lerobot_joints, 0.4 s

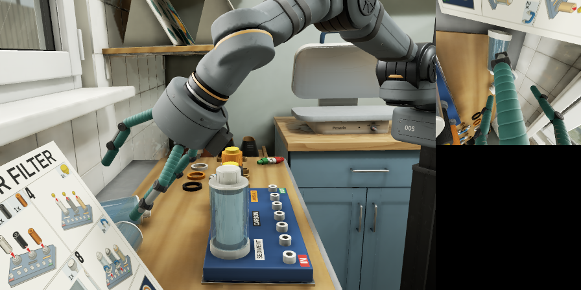R joints 3 -11 59 56 -61 61 -89, 821 -85 998, 40 -50 -77, 91 34 26, 115. Torso joints 793. Base. Camera 982 476 1207, -48 -84 -24, -86 50 -3
{"j1.pos": 3.1, "j2.pos": -11.4, "j3.pos": 58.8, "j4.pos": 55.8, "j5.pos": -60.9, "j6.pos": 60.8, "j7.pos": -89.1, "grip.pos": 90, "t1.pos": 792.7, "forward.pos": 0.0, "left.pos": 0.0, "turn_left.pos": 0.0}

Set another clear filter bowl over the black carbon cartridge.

{"j1.pos": 6.4, "j2.pos": -14.1, "j3.pos": 56.8, "j4.pos": 64.5, "j5.pos": -59.5, "j6.pos": 48.5, "j7.pos": -117.9, "grip.pos": 90, "t1.pos": 792.6, "forward.pos": 0.0, "left.pos": 0.0, "turn_left.pos": 0.0}
